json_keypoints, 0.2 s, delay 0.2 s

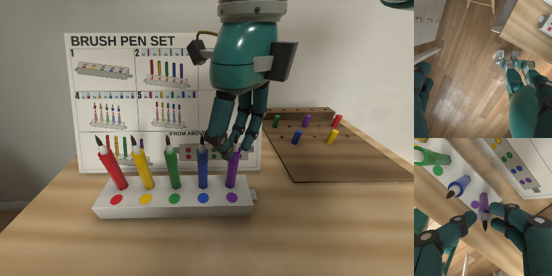R 333 -144 134, -1 -1 -100, 43 -90 0, 16, tips 0 -17 146, 12 16 146, -12 18 147. L 313 358 418, 0 -1 -100, 1 -100 1, 126, tips 0 75 145, 12 -74 147, -12 -74 147. Base. Head -24 37. Camera 188 -36 278, 73 -33 -60, -41 -91 0
{"right": {"points": [333.2, -143.4, 253.9, 324.6, -127.8, 133.8, 340.5, -160.6, 133.9], "thumb": [0.0, -16.9, 145.5], "index": [11.5, 15.8, 146.5], "middle": [-11.5, 17.5, 146.8]}, "left": {"points": [313.0, 358.3, 538.4, 313.6, 284.6, 418.8, 312.8, 430.7, 418.0], "thumb": [0.0, 75.1, 145.5], "index": [11.5, -74.1, 146.5], "middle": [-11.5, -74.1, 146.5]}, "base": [0.0, 0.0, 0.000], "head": [-0.420, 0.640]}

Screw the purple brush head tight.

{"right": {"points": [331.2, -145.3, 257.9, 311.2, -140.5, 138.0, 350.0, -150.8, 137.8], "thumb": [0.0, -18.9, 145.5], "index": [11.5, 17.7, 146.4], "middle": [-11.5, 18.4, 146.9]}, "left": {"points": [313.1, 358.4, 538.2, 313.6, 284.6, 418.6, 312.9, 430.7, 417.7]}, "base": [-0.1, -0.1, 0.000]}
